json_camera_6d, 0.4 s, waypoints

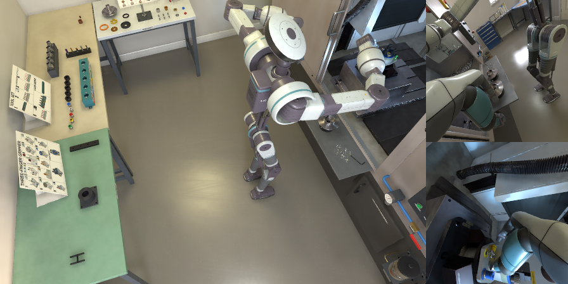R 1106 -591 2100, 69 51 51, 24 -83 51, 27, tips 21 25 153, 22 91 154, 9 54 93. L 605 -598 2244, 7 52 85, -34 -79 51, 19, tips 22 -31 153, 23 -85 155, 9 -55 93. Base. Camera 1805, -5 -53 -84
{"right": {"position": [1.106, -0.591, 2.100], "rotation": [-0.683, 0.230, 0.694, 0.240, -0.826, 0.510], "gripper": 0.027, "thumb": [0.021, 0.025, 0.153], "index": [0.022, 0.091, 0.154], "middle": [0.009, 0.054, 0.093]}, "left": {"position": [0.605, -0.598, 2.244], "rotation": [-0.939, 0.322, -0.121, -0.338, -0.791, 0.511], "gripper": 0.019, "thumb": [0.022, -0.031, 0.153], "index": [0.023, -0.085, 0.155], "middle": [0.009, -0.055, 0.093]}, "base": [0.000, 0.000, 0.000]}

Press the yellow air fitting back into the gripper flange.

{"right": {"position": [1.108, -0.588, 2.105], "rotation": [-0.683, 0.230, 0.694, 0.239, -0.826, 0.510], "gripper": 0.026, "thumb": [0.021, 0.026, 0.154], "index": [0.022, 0.090, 0.154], "middle": [0.009, 0.054, 0.093]}, "left": {"position": [0.605, -0.598, 2.245], "rotation": [-0.939, 0.322, -0.121, -0.338, -0.790, 0.511], "gripper": 0.019, "thumb": [0.022, -0.031, 0.153], "index": [0.022, -0.085, 0.154], "middle": [0.009, -0.055, 0.093]}, "base": [0.000, 0.000, 0.000]}
